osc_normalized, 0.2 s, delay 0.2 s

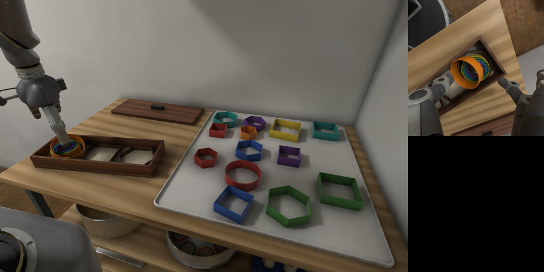R 497 313 101, 6 1 -100, 58 81 5, 99, tips 0 -62 176, 30 125 157, 0 60 178, -30 124 157. Base. Camera 15 -272 458, 82 21 -53, 24 -97 -2

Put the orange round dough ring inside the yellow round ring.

[-0.003, -0.026, 0.027, 0.006, -0.079, 0.213, -0.33, 0.000, 0.000, 0.000, 0.000, 0.000, 0.000, 0.000, 0.000, 0.000, 0.000, 0.000, 0.000, 0.000, 0.000, 0.000]
